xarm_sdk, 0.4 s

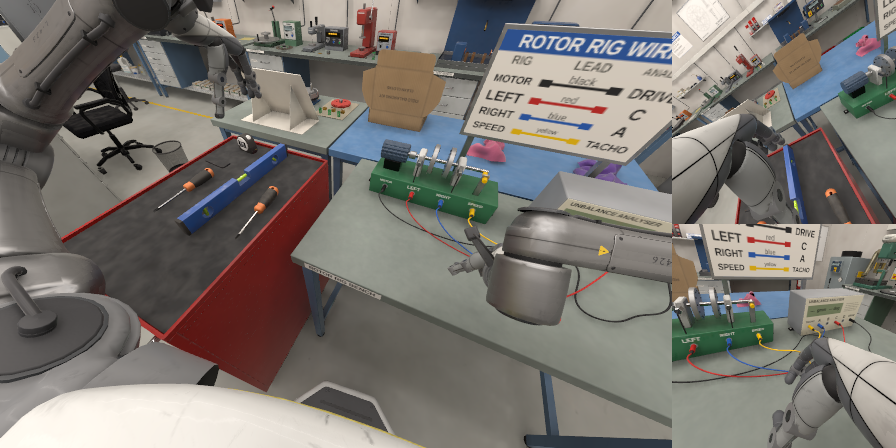R 488 -185 123, 38 32 -86, 64 -76 0, 24, tips 15 23 122, 17 79 123, 7 47 80, -11 44 71. L 569 362 389, 0 0 -100, -100 0 0, 104, tips 9 10 133, 25 -112 135, 6 -113 135, -11 -113 131. Base. Camera 131 23 565, 65 19 -74, 28 -96 0
right.set_servo_cartesian([487.9, -184.7, 122.7, -179.9, -30.2, 40.1])
right.set_gripper_position(199)
right.move_thumb(15.1, 22.5, 121.8)
right.move_index(16.9, 78.7, 123.2)
right.move_middle(7.1, 47.2, 80.2)
right.move_ring(-11.0, 43.9, 71.0)
left.set_servo_cartesian([569.1, 362.1, 388.7, 179.8, -0.1, -90.0])
left.set_gripper_position(850)
left.move_thumb(8.8, 9.9, 133.1)
left.move_index(24.9, -112.5, 134.8)
left.move_middle(6.5, -112.6, 135.3)
left.move_ring(-11.4, -113.3, 131.3)
base.move(0.0, 0.0, 0.0)

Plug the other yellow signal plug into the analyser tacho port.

finish()
